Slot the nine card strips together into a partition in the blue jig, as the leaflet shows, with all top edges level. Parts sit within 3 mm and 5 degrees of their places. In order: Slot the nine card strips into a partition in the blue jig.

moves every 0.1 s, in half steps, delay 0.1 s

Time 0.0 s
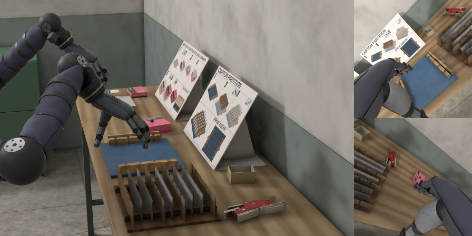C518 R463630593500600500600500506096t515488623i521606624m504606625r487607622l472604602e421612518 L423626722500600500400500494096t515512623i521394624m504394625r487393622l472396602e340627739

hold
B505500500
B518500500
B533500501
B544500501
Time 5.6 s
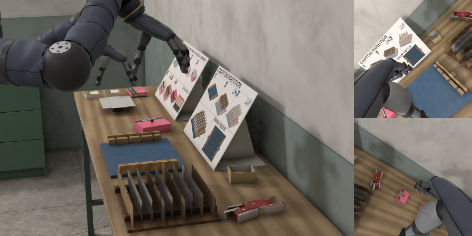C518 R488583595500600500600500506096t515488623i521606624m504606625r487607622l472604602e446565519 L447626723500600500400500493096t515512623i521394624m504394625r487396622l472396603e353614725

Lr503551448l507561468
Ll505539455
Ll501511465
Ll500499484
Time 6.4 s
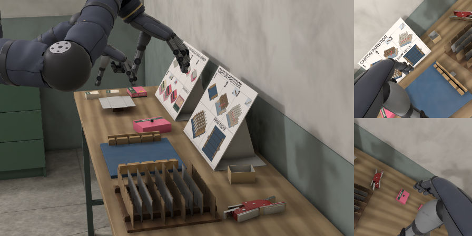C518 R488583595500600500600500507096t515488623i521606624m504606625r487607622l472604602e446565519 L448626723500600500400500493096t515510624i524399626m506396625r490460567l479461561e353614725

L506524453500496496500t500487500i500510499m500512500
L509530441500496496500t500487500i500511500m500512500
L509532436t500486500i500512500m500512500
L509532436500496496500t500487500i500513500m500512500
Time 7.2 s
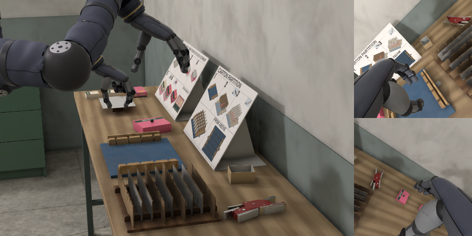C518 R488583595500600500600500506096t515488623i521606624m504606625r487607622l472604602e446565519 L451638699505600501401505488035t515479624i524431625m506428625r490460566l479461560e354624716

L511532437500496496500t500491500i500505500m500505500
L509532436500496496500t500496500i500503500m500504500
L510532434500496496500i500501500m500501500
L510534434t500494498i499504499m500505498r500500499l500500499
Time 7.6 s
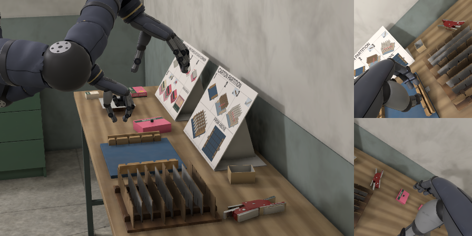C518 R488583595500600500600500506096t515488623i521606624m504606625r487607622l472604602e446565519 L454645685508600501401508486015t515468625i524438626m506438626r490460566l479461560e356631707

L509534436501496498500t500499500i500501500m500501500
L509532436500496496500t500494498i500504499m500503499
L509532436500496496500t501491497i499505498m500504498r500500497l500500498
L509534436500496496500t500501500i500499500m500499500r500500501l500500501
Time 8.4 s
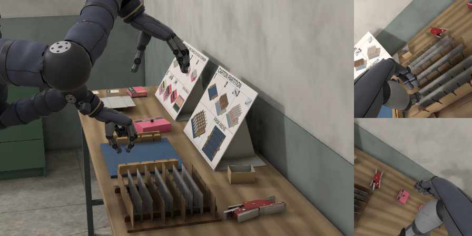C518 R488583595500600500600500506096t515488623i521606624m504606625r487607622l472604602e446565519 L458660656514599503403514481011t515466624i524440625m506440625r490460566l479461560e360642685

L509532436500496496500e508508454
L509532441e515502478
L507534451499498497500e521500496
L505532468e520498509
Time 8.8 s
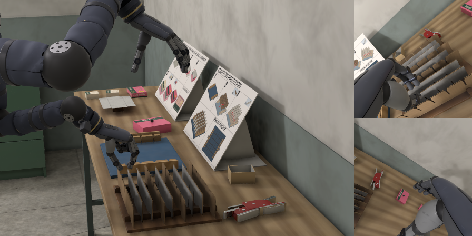C518 R488583595500600500600500506096t515488623i521606624m504606625r487607622l472604602e446564519 L460668642516599504404516478012t515467625i524440625m506440625r490460566l479461560e362644675

R500500500 L502530485e511496513
L500524496500500500500e503498506
L500518500e499500502
hold
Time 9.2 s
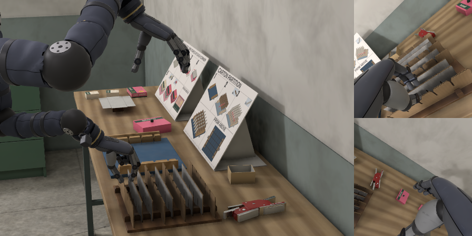C518 R488583595500600500600500506096t515488623i521606624m504606625r487607622l472604602e446565519 L461674637517599504404517477012t515467625i524440625m506440625r490460566l479461560e364644677

hold
L499504502
L497516501
L498526499
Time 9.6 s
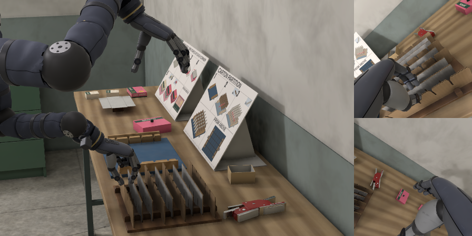C518 R488583594500600500600500506096t515488623i521606624m504606625r487607622l472604602e446565519 L461676637517599504404517477012t515467625i524440625m506440625r490460566l479461560e364644677

L499530497
L498530499
L498518499
L500506500
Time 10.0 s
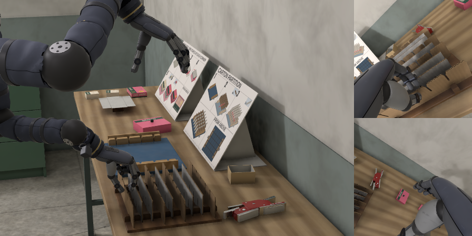C518 R488583594500600500600500506096t515488623i521606624m504606625r487607622l472604602e446565519 L461682637517599504404517477012t515467625i524440625m506440625r490460566l479461560e362644676

hold
hold
Lt500495500i500503501m500503501
Lt500494500i500504501m500504501
Lt500494500i500505500m500505500
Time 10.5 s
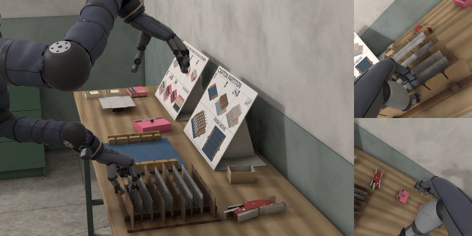C518 R488583595500600500600500506096t515488623i521606624m504606625r487607622l472604602e446565519 L461683637517599504404517477011t515466625i524440626m506440625r490460566l479461560e362644676

Lt500494499i500507499m500506499
L500498500t500495500i500506500m500506500
L500486500t500496499i500502499m500501499
L500470500t501489496i498504498m500503498r500500498l500499498
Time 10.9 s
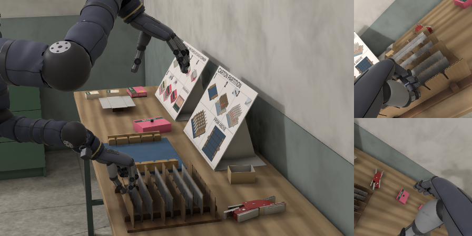C518 R488583595500600500600500506096t515488623i521606624m504606625r487607622l472604602e446565519 L461682637517599504404517477000t515462625i524446626m506446626r490460566l479461560e363644676

L499446502t502483492i498507496m500505495r500500497l501500497
L497426505t502483493i498508496m500507496l501500497e514498508
L493426524i498510496m499508496r500500497l501500497e511496520
L489440547i498509497r500500497e501492535
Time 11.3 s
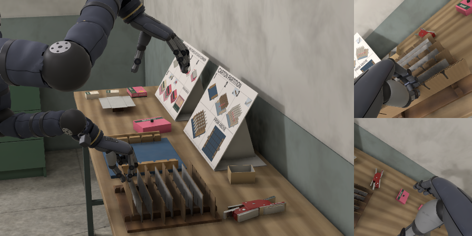C518 R488583594500600500600500506096t515488623i521606624m504606625r487607622l472604602e446565519 L461671638517598504404517477000t515459624i524446625m506446625r490460563l479461557e364644677

L484464572l500500498e482484554
L482486591r500500497l500500498e469476570
L485496602502500501500e465470577
L487500603504498500500t502483494m500507497r500499497l500499498e467464578
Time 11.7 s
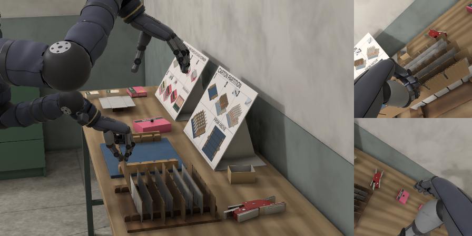C518 R488583594500600500600500507096t515488623i521606624m504606625r487607622l472604602e446565519 L458663652517599504404517477000t515459624i524447626m505446625r491460560l479461554e361640689

L489500602e466460575
L491500603503500502500
L491500603503500502500r499499499l500499499
L491500603504500500500
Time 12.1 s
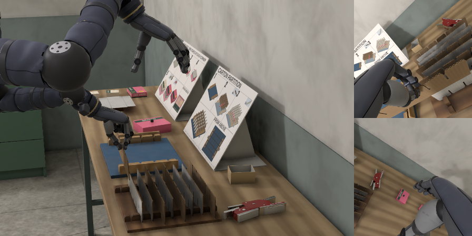C518 R488583595500600500600500507096t515488623i521606624m504606625r487607622l472604602e446565519 L455662676516599506404517477000t515459624i524447626m506446625r491459558l479460552e353631706

L489500602
L489500602504500500500m500508496r500499499l500499499
L491500603e476436553
L491500603503500502500
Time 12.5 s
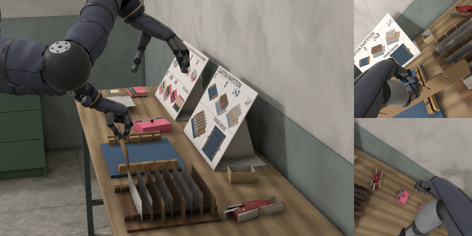C518 R488583595500600500600500507096t515488623i521606624m504606625r487607622l472604602e446565519 L453662702516598509404517478000t515459624i524447626m506446625r490458557l478458551e345615722

L487504603
L484510599503498499500
L485522586
L484530567
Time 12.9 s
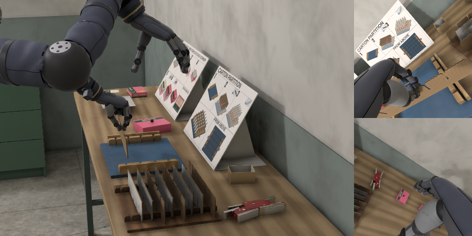C518 R488583595500600500600500506096t515488623i521606624m504606625r487607622l472604602e446565519 L451664722515598511404517478000t515459624i524447626m507446625r490458556l478458551e342606728

L490528541
L497520517
L498510503
hold
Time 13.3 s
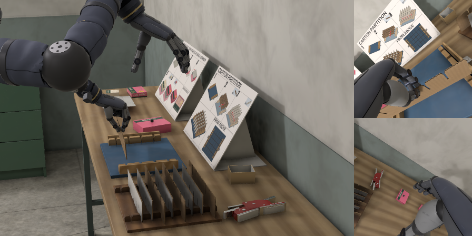C518 R488583595500600500600500506096t515488623i521606624m504606625r487607622l472604602e446565519 L449669732516598511404518478000t515459624i524447626m507446625r490458556l478458551e341603729

hold
hold
L503508499499498506500
L505516499497496512500
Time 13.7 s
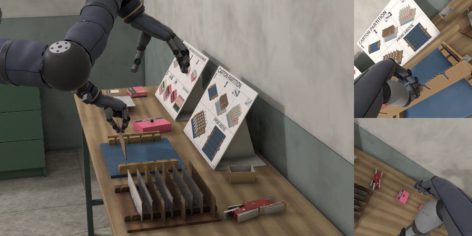C518 R488583595500600500600500506096t515488623i521606624m504606625r487607622l472604602e446565519 L448670732516598511404518478000t515459624i524447626m507446625r490458556l478458551e341604729

L505520499497498510500
L503524499
L500522500
L498522499
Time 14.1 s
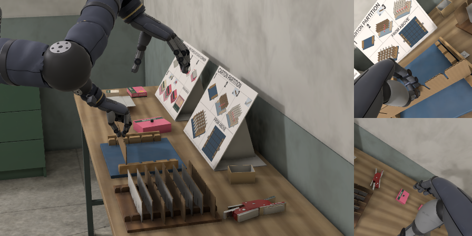C518 R488583595500600500600500506096t515488623i521606624m504606625r487607622l472604602e446565519 L449674732509599510404511476000t515459624i524447626m507446625r490458556l478458551e345605729

L501518494
L503514490
L500516496497500498500
L499518502490500497500
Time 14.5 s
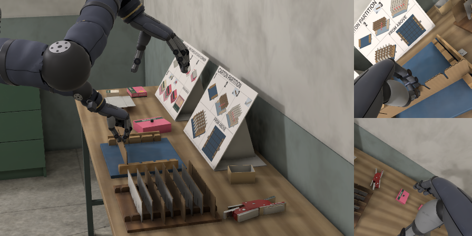C518 R488583595500600500600500507096t515488623i521606624m504606625r487607622l472604602e446565519 L449678731509599510404511476000t515459624i524447626m507446625r490458556l478458551e345608727

L497520505489500498500
L498516508492500498500
L500510504
hold
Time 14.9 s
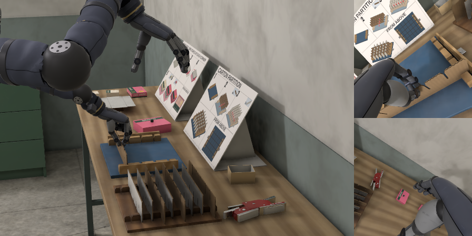C518 R488583595500600500600500507096t515488623i521606624m504606625r487607622l472604602e446565519 L449682732511599503404512475000t515459624i524447626m507446625r490458556l478458551e346608728

hold
hold
L499502502t502487495i498507497m499506497
Lt501496499i499502499m500502499
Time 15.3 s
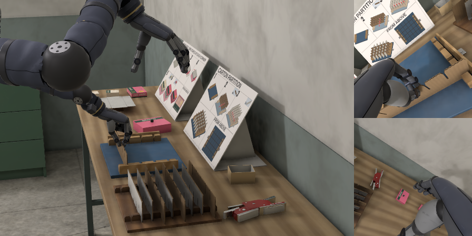C518 R488583594500600500600500506096t515488623i521606624m504606625r487607622l472604602e446565519 L449682732512599503404512475000t515459624i524447626m507446625r490458556l478458551e346607728

L499500502t500501500i500499500m500499500
L499496502t500502500i500498500m500498500
L500486500t500503500i500497500m500497500
L501474498t500504500i500496500m500496500
L502458492t500505500i500495500m500496500r500500503l501502502e498474515
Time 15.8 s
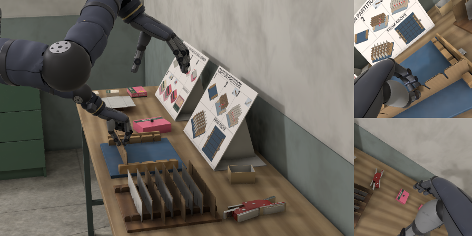C518 R488583595500600500600500506096t515488623i521606624m504606625r487607622l472604602e446565519 L449680732511599503404512475004t515462625i524444626m507443625r490458556l478458551e346606729

L507450481r500501504l500501502e498474515
L516462456i500498500r500502507l501502506
L525482429l500501503
L533494411499500497500r500500504l501502503
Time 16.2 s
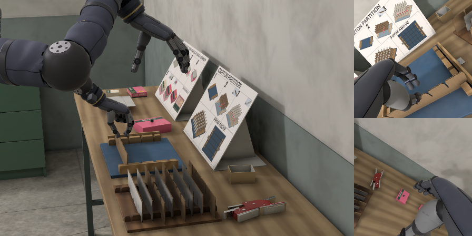C518 R488583595500600500600500506096t515488623i521606624m504606625r487607622l472604602e446565519 L452672725511599503404512475012t515467624i524439626m507440625r490459562l479460555e347607729

L535498403r500500502l500501503
L537498399501502498500r500500502
L537500399501502498500
L537500399r500500501l500500501
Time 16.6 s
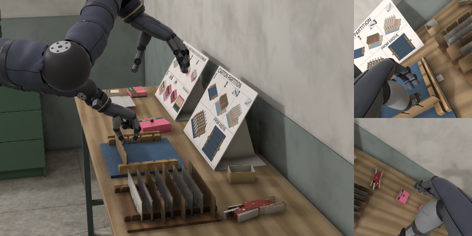C518 R488583595500600500600500506096t515488623i521606624m504606625r487607622l472604602e446565519 L459671706513599503404513476012t515467624i524439626m507440625r490460565l479461558e352618721

L537500399501500498500
L535500400
L535500400499502497500
L536500401e549536436
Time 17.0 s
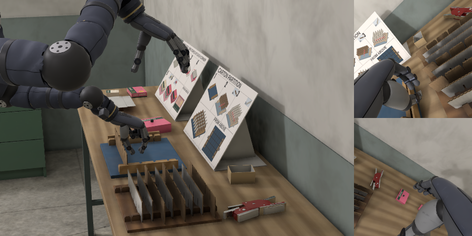C518 R488583595500600500600500506096t515488623i521606624m504606625r487607622l472604602e446565519 L467671684514599504404514476012t515467624i524439626m507440625r490460566l478461559e362631706

L536500401501500498500e551532435
L537502399501500498500
L535506400499502497500
L533512406
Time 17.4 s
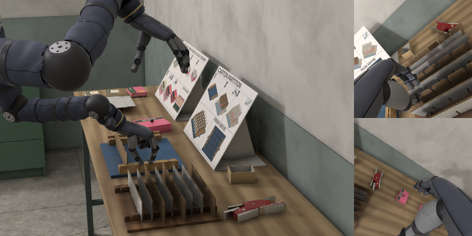C518 R488583595500600500600500506096t515488623i521606624m504606625r487607622l472604602e446565519 L475672661515599504404516477012t515467624i524439626m507440625r490460566l478461559e373639691

L529520418501500498500
L519520444501500498500
L511514469
L504508489
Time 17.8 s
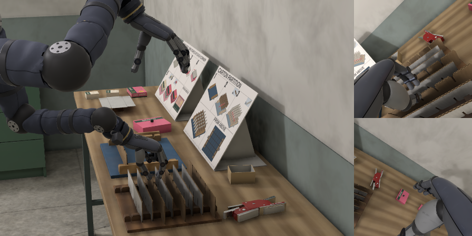C518 R488583594500600500600500506096t515488623i521606624m504606625r487607622l472604602e446565519 L481675644516599504404517477012t515467624i524439626m507440625r490460566l478461559e380642677

hold
hold
hold
L500512500
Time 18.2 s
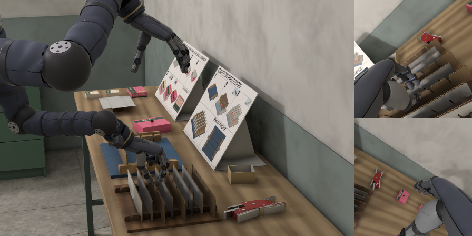C518 R488583595500600500600500507096t515488623i521606624m504606625r487607622l472604602e446565519 L482676642517599504404517477012t515467624i524439626m507440625r490460566l478461559e381642676

L502524501
L501530503
L499526502
L498516499
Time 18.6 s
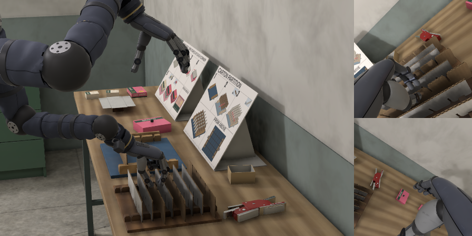C518 R488583595500600500600500506096t515488623i521606624m504606625r487607622l472604602e446565519 L482681642516599504404517477012t515467624i524439626m507440625r490460566l478461559e380642675

hold
L500500500
hold
Lt500496500i500505500m500504500
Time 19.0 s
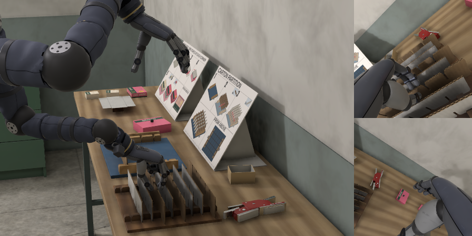C518 R488583594500600500600500506096t515488623i521606624m504606625r487607622l472604602e446565519 L482683642517599504404517477012t515467624i524439626m507440625r490460566l478461559e380642675

Lt500495500i500506500m500505500
Lt500495500i500506500m500505500
Lt499495500i500506500m500505500
L500498500t499495500i500505500m500505500
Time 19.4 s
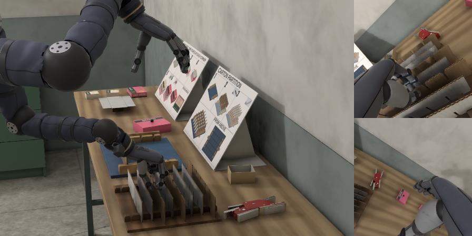C518 R488583595500600500600500506096t515488623i521606624m504606625r487607622l472604602e446565519 L482683642517599504404517477002t515462625i524446626m507445625r490460566l478461559e380642675

L500486500t500497499i499503499m500501499e505496507
L500470500t501490496i498505497m499503497r500500498l501499499
L501446503t502483493i498507496m499506496r500500497l501499497
L499428506t503481492
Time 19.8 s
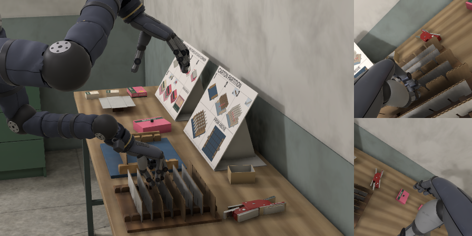C518 R488583595500600500600500507096t515488623i521606624m504606625r487607622l472604602e446565519 L482676642517599504404517477000t514461625i523449626m506447624r490460564l479461558e381641676

L494426522t503480492i498507496m499508497r500500497l501500497
L488438544t503482494i498509497r500500497
L482464571l500500498
L477486591i497510496r500500497l500500498e469486570
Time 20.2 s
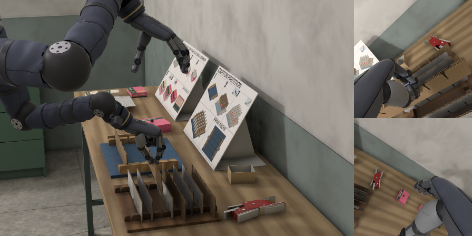C518 R488583594500600500600500506096t515488623i521606624m504606625r487607622l472604602e446565519 L480663649517598504404517477000t515460624i524448626m506447625r490460561l479461555e381640680

L477496600502500501500e463480576
L477500600t503482493r500499497l500499498e461476572
L476500597503500499500e458472568
L476500597504500500500
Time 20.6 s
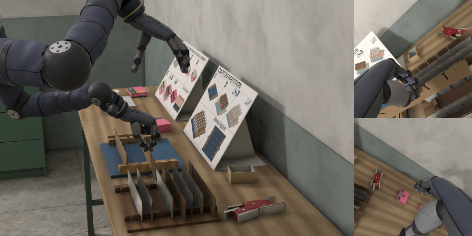C518 R488583595500600500600500507096t515488623i521606624m504606625r487607622l472604602e446565519 L475662672516599505404517478000t515460625i523448626m506447625r490459558l479460553e373636696

L477500600r499499499l500499499
L477500600503500502500
L477500600504500500500
L477500600504500500500r500499499l500499499
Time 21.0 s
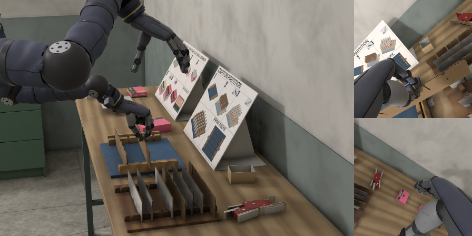C518 R488583595500600500600500506096t515488623i521606624m504606625r487607622l472604602e446565519 L470662694516598508404517478000t515460625i523448626m506447625r490458557l478459552e364629710

L477500600
L477500600503500502500
L477504600
L476510597503500499500e473446540
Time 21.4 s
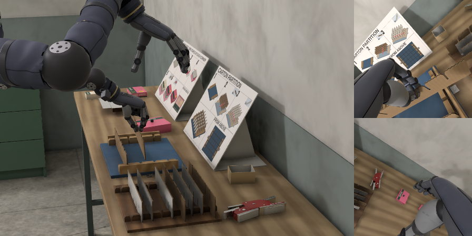C518 R488583595500600500600500507096t515488623i521606624m504606625r487607622l472604602e446565519 L465662716515598510404517479000t515460625i523448626m506447625r490458556l478458551e356618722

L479522585
L484530567
L489528540
L495520516
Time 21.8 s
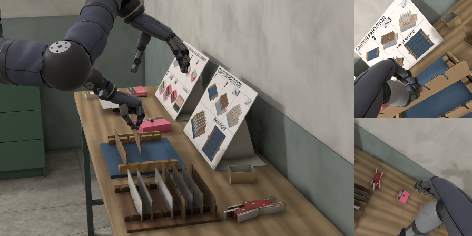C518 R488583595500600500600500506096t515488623i521606624m504606625r487607622l472604602e446565519 L461667734516598511404518479000t515460625i523448626m506447625r490458556l478458551e352609728

L498510503502500501500
hold
hold
hold
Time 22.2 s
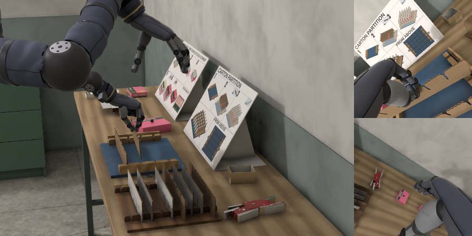C518 R488583594500600500600500506096t515488623i521606624m504606625r487607622l472604602e446565519 L461669735515598511404517479000t515460625i523448626m506447625r490458556l478458551e352609728

L501502498499496506500
L504504498497494512500
L504506498498496511500
L500512500500498504500
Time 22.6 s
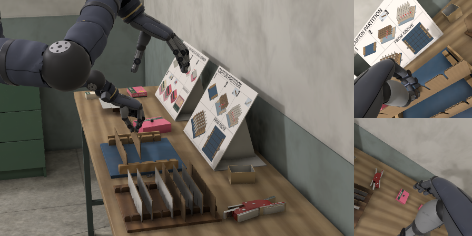C518 R488583595500600500600500506096t515488623i521606624m504606625r487607622l472604602e446565519 L461670734509599511403511476000t515460625i523448626m506447625r490458556l478458551e354609728

L500518500
L498522499
L498522499
L501522498
